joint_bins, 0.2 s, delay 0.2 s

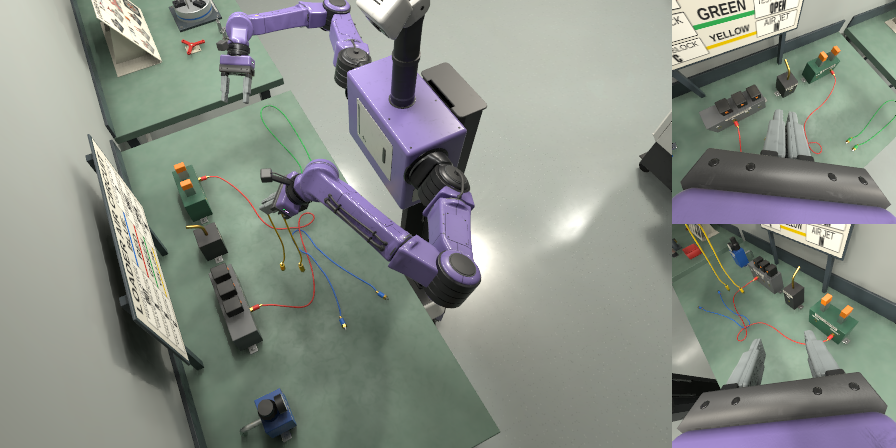R joints 103 111 92 121 110 79 -71, 411 -360 1170, 45 67 -59, 83 -56 -1, 56. L joints 122 60 84 129 73 68 16, 469 87 1217, 54 -46 -71, -65 -76 0, 7. Torso joints 810. Base. Camera 545 753 2155, -18 -49 -85, -90 43 -5

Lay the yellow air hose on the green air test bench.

128 128 128 128 128 128 128 153 118 125 121 129 116 116 136 0 128 128 128 128
